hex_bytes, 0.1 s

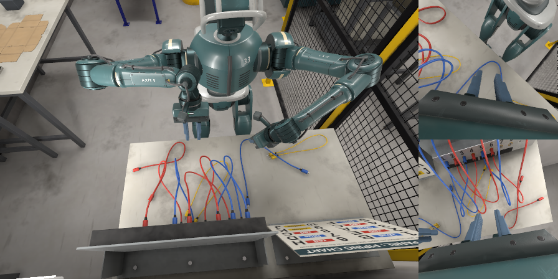R -71 614 364, -1 93 -36, -100 -3 -5, 28. L 167 723 417, -28 87 40, 82 1 57, 28. Base. Camera 887, -2 87 49, 100 2 0

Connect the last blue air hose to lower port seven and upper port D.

7B46F87E47E4809804BE97DC83372E9227F45F8BF3800800800
